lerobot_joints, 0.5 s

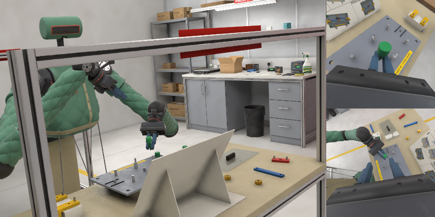R joints 45 45 -18 124 -86 91 -11, 656 -202 403, 18 70 -69, 96 -29 -5, 48. L joints 39 26 -48 117 -125 69 -4, 693 -83 151, 28 -69 -67, -93 -37 0, 12. Torso joints 755. Base. Camera 1703 -1301 616, -59 78 -18, 80 59 -8
{"right_j1.pos": 45.2, "right_j2.pos": 45.1, "right_j3.pos": -18.4, "right_j4.pos": 123.9, "right_j5.pos": -85.7, "right_j6.pos": 90.6, "right_j7.pos": -11.0, "right_grip.pos": 44, "left_j1.pos": 39.1, "left_j2.pos": 26.4, "left_j3.pos": -48.3, "left_j4.pos": 117.2, "left_j5.pos": -124.8, "left_j6.pos": 69.2, "left_j7.pos": -4.4, "left_grip.pos": 11, "t1.pos": 755.5, "forward.pos": 0.0, "left.pos": 0.0, "turn_left.pos": 0.0}

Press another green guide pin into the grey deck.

{"right_j1.pos": 42.2, "right_j2.pos": 38.2, "right_j3.pos": -26.4, "right_j4.pos": 117.8, "right_j5.pos": -86.7, "right_j6.pos": 91.6, "right_j7.pos": -30.3, "right_grip.pos": 44, "left_j1.pos": 38.3, "left_j2.pos": 26.6, "left_j3.pos": -48.6, "left_j4.pos": 117.6, "left_j5.pos": -122.7, "left_j6.pos": 67.1, "left_j7.pos": -7.8, "left_grip.pos": 0, "t1.pos": 756.2, "forward.pos": 0.0, "left.pos": 0.0, "turn_left.pos": 0.0}
